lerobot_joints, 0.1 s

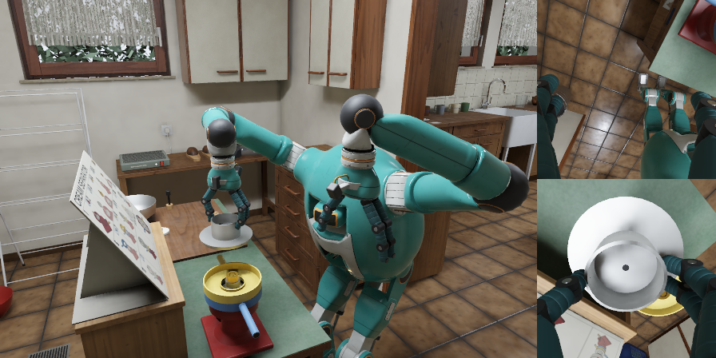R joints 142 47 -91 84 120 -90 -54, 503 -34 280, 0 0 -100, -48 88 0, 70, tips 0 -46 146, 12 41 146, -12 42 147. L joints 132 91 -72 97 -64 115 -43, 440 337 357, 0 -1 -100, 9 -100 1, 126, tips 0 75 145, 12 -74 147, -12 -74 147. Torso joints 401. Base. Camera 941 727 685, -58 -75 -32, -79 61 -1
{"right_j1.pos": 141.6, "right_j2.pos": 47.0, "right_j3.pos": -91.3, "right_j4.pos": 84.0, "right_j5.pos": 120.1, "right_j6.pos": -90.5, "right_j7.pos": -53.9, "right_grip.pos": 56, "right_thumb_x.pos": 0.0, "right_thumb_y.pos": -45.6, "right_thumb_z.pos": 145.6, "right_index_x.pos": 11.5, "right_index_y.pos": 41.3, "right_index_z.pos": 146.4, "right_middle_x.pos": -11.5, "right_middle_y.pos": 41.8, "right_middle_z.pos": 146.7, "left_j1.pos": 132.3, "left_j2.pos": 90.7, "left_j3.pos": -72.4, "left_j4.pos": 96.7, "left_j5.pos": -64.2, "left_j6.pos": 114.6, "left_j7.pos": -43.2, "left_grip.pos": 100, "left_thumb_x.pos": 0.0, "left_thumb_y.pos": 75.1, "left_thumb_z.pos": 145.4, "left_index_x.pos": 11.5, "left_index_y.pos": -74.1, "left_index_z.pos": 146.5, "left_middle_x.pos": -11.5, "left_middle_y.pos": -74.1, "left_middle_z.pos": 146.5, "t1.pos": 400.9, "forward.pos": 0.0, "left.pos": 0.0, "turn_left.pos": 0.0}

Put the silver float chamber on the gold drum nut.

{"right_j1.pos": 140.7, "right_j2.pos": 36.3, "right_j3.pos": -90.7, "right_j4.pos": 71.2, "right_j5.pos": 119.3, "right_j6.pos": -91.5, "right_j7.pos": -55.7, "right_grip.pos": 44, "right_thumb_x.pos": 0.0, "right_thumb_y.pos": -26.9, "right_thumb_z.pos": 143.6, "right_index_x.pos": 11.5, "right_index_y.pos": 26.0, "right_index_z.pos": 144.5, "right_middle_x.pos": -11.5, "right_middle_y.pos": 25.4, "right_middle_z.pos": 144.7, "left_j1.pos": 132.5, "left_j2.pos": 90.8, "left_j3.pos": -72.3, "left_j4.pos": 96.7, "left_j5.pos": -64.1, "left_j6.pos": 114.8, "left_j7.pos": -43.2, "left_grip.pos": 100, "left_thumb_x.pos": 0.0, "left_thumb_y.pos": 75.1, "left_thumb_z.pos": 145.4, "left_index_x.pos": 11.5, "left_index_y.pos": -74.1, "left_index_z.pos": 146.5, "left_middle_x.pos": -11.5, "left_middle_y.pos": -74.1, "left_middle_z.pos": 146.5, "t1.pos": 400.0, "forward.pos": 0.0, "left.pos": 0.0, "turn_left.pos": 0.0}
